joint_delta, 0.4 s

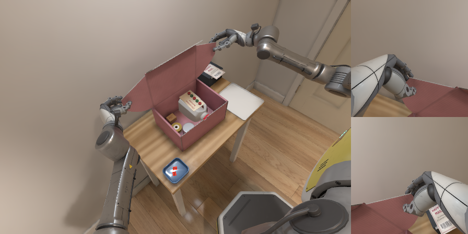R joints 15 38 -12 108 35 -37 83, 712 -284 285, 46 80 -38, 87 -49 1, 26, tips 15 30 134, 26 72 135, 7 72 135, -10 44 71. L joints 35 57 -53 95 1 -13 141, 745 213 284, 35 -86 -39, -93 -37 0, 27, tips 15 -29 135, 24 -72 135, 6 -72 135, -11 -73 132. Torso joints 831. Base. Camera 201 370 860, 48 -35 -81, -68 -73 -9

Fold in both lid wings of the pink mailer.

R501500500499501500500501t500500500i500500500m500500500r500500500 L501494500504498491499501t500500500i500500500m501500500r500501500
